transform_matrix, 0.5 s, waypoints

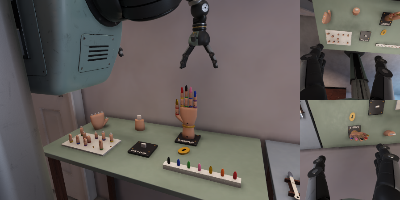R 639 -212 379, 0 0 -100, 0 100 0, 126, tips 0 -75 145, 23 74 147, 0 74 147, -23 74 147. L 459 162 450, 0 0 -100, 0 -100 0, 126, tips 0 76 145, 23 -74 147, 0 -74 147, -23 -74 147. Base. Camera -251 -394 473, 86 43 -27, 43 -90 -5
right matrix: -1.000 0.000 -0.004 0.639 0.000 1.000 0.000 -0.212 0.004 0.000 -1.000 0.379; gripper: 0.126; thumb: 0.000 -0.075 0.145; index: 0.023 0.074 0.147; middle: 0.000 0.074 0.147; ring: -0.023 0.074 0.147
left matrix: 1.000 0.001 -0.003 0.459 0.001 -1.000 0.001 0.162 -0.003 -0.001 -1.000 0.450; gripper: 0.126; thumb: 0.000 0.076 0.145; index: 0.023 -0.074 0.147; middle: 0.000 -0.074 0.147; ring: -0.023 -0.074 0.147
base: 0.000 0.000 0.000

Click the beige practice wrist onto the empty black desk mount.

right matrix: -1.000 -0.001 -0.003 0.639 -0.001 1.000 -0.001 -0.212 0.003 -0.001 -1.000 0.379; gripper: 0.113; thumb: 0.000 -0.065 0.145; index: 0.023 0.063 0.147; middle: 0.000 0.063 0.147; ring: -0.023 0.063 0.147
left matrix: 1.000 0.001 -0.002 0.476 0.001 -1.000 -0.001 0.160 -0.002 0.001 -1.000 0.415; gripper: 0.113; thumb: 0.000 0.065 0.145; index: 0.023 -0.063 0.147; middle: 0.000 -0.063 0.147; ring: -0.023 -0.063 0.147
base: 0.000 0.001 0.000
